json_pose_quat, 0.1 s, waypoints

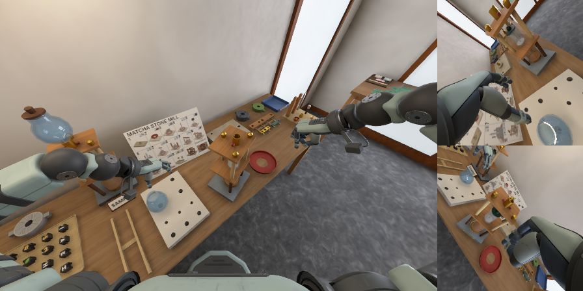R 445 -258 422, 1 0 -100, 62 79 1, 0, tips 17 37 68, 15 39 104, 5 36 63, -9 34 55. L 402 221 288, 0 0 -100, -76 64 0, 73, tips 12 3 105, 20 -82 106, 5 -82 105, -8 -34 55. Base. Head 0 49. Camera 131 0 780, 66 0 -75, 0 -100 0
{"right": {"position": [0.445, -0.258, 0.422], "rotation": [0.003, 0.325, 0.946, 0.002], "gripper": 0.000, "thumb": [0.017, 0.037, 0.068], "index": [0.015, 0.039, 0.104], "middle": [0.005, 0.036, 0.063], "ring": [-0.009, 0.034, 0.055]}, "left": {"position": [0.402, 0.221, 0.288], "rotation": [0.003, 0.421, -0.907, 0.000], "gripper": 0.073, "thumb": [0.012, 0.003, 0.105], "index": [0.020, -0.082, 0.106], "middle": [0.005, -0.082, 0.105], "ring": [-0.008, -0.034, 0.055]}, "base": [0.000, 0.000, 0.000], "head": [-0.001, 0.849]}

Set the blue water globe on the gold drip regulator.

{"right": {"position": [0.444, -0.258, 0.421], "rotation": [0.002, 0.324, 0.946, 0.001], "thumb": [0.018, 0.037, 0.068], "ring": [-0.009, 0.033, 0.056]}, "left": {"position": [0.383, 0.279, 0.197], "rotation": [0.002, 0.425, -0.905, 0.000], "gripper": 0.072, "thumb": [0.013, 0.003, 0.105], "index": [0.020, -0.081, 0.106], "middle": [0.005, -0.081, 0.105]}, "head": [-0.013, 0.852]}
